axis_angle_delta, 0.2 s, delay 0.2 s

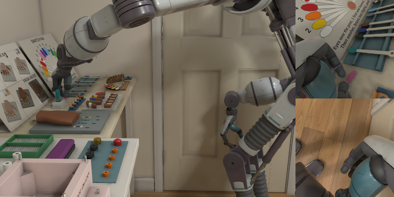R 166 -155 446, -62 -13 -77, 75 17 -63, 37, tips 21 29 153, 30 87 155, 6 87 154. L 768 525 795, 5 0 -100, -97 22 -5, 2, tips 24 -41 133, 27 -74 135, 9 -54 92. Base. Camera -383 1488 1204, 55 -79 -28, -82 -57 -2

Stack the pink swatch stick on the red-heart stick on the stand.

right position: 0.0 0.0 0.0; gripper: 3.7; thumb: 0.0 0.0 0.0; index: 0.0 0.0 -0.1; middle: 0.0 0.0 0.0
left position: -0.2 1.1 0.0; rotation: 0.01 0.06 1.00 17.2; gripper: 0.3; thumb: 0.0 0.0 0.0; index: 0.0 0.1 0.0; middle: 0.0 0.0 0.0
